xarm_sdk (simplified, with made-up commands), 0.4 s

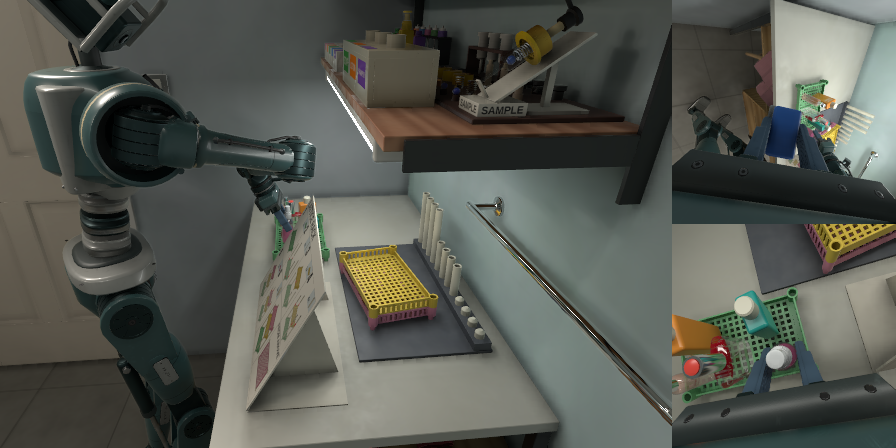R 450 -15 111, 39 -25 -89, -54 -84 0, 31. L 338 354 265, 41 -40 -82, 58 -58 58, 35. Base. Camera -112 -1023 670, 53 72 -44, 81 -59 0
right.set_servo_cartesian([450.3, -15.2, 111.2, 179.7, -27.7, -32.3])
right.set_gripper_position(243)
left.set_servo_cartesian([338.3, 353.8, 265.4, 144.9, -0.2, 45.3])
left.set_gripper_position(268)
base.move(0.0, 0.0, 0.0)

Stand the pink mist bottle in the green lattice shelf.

right.set_servo_cartesian([454.1, -1.4, 99.3, 180.0, -29.9, -30.3])
right.set_gripper_position(222)
left.set_servo_cartesian([338.2, 353.7, 265.6, 144.9, -0.2, 45.2])
left.set_gripper_position(0)
base.move(0.1, -0.1, 0.0)
